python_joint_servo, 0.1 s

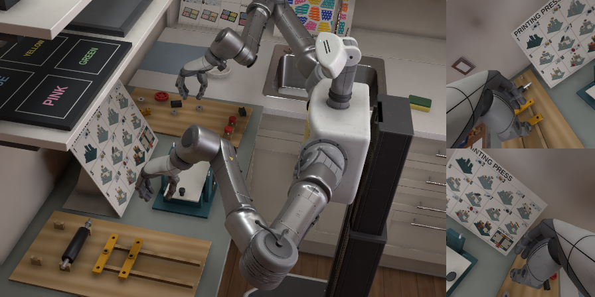R joints 106 74 -85 144 71 -76 95, 525 -150 232, 1 0 -100, 100 5 1, 28, tips 15 29 134, 25 73 136, 7 72 135, -11 73 132. L joints 37 92 -16 144 75 -81 65, 497 337 214, 0 0 -100, -100 0 0, 34, tips 14 -25 134, 25 -76 136, 7 -75 135, -11 -76 132. Torso joints 727. Base. Camera 166 1439 1235, 12 -79 -60, -98 -19 6
right.servo_j([1.841, 1.292, -1.489, 2.505, 1.242, -1.327, 1.650])
right.gripper.move(0.028)
right.move_thumb(0.015, 0.029, 0.134)
right.move_index(0.025, 0.073, 0.136)
right.move_middle(0.007, 0.072, 0.135)
right.move_ring(-0.011, 0.073, 0.132)
left.servo_j([0.647, 1.607, -0.283, 2.512, 1.304, -1.415, 1.143])
left.gripper.move(0.034)
left.move_thumb(0.014, -0.025, 0.134)
left.move_index(0.025, -0.076, 0.136)
left.move_middle(0.007, -0.075, 0.135)
left.move_ring(-0.011, -0.076, 0.132)
torso.move(0.727)
base.move(0.000, 0.000, 0.000)

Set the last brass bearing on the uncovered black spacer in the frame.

right.servo_j([1.833, 1.336, -1.490, 2.512, 1.253, -1.319, 1.613])
right.move_index(0.025, 0.072, 0.136)
left.servo_j([0.648, 1.603, -0.288, 2.511, 1.299, -1.417, 1.141])
left.move_thumb(0.015, -0.025, 0.134)
torso.move(0.728)
